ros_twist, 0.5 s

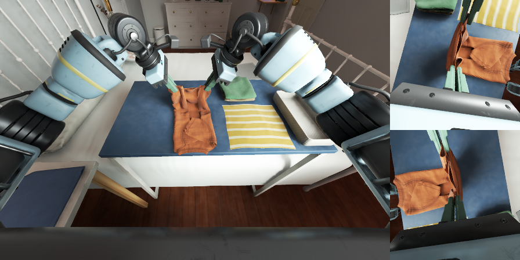R 647 -47 948, 19 43 -88, 97 6 24, 5. L 638 79 949, 24 -40 -88, -97 -8 -23, 4. Base. Head 0 52. Camera 212 0 1231, 62 0 -78, 0 -100 0

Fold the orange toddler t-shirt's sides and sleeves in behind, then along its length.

right_twist: {linear: {x: 0.003, y: 0.001, z: 0.000}, angular: {x: 0.00, y: 0.00, z: 0.00}}
right_gripper: {position: 0.005}
left_twist: {linear: {x: 0.004, y: 0.000, z: 0.001}, angular: {x: 0.00, y: 0.00, z: 0.00}}
left_gripper: {position: 0.005}
cmd_vel: {linear: {x: -0.004, y: -0.002}, angular: {z: -0.002}}
head: {pan: 0.00, tilt: 0.00}
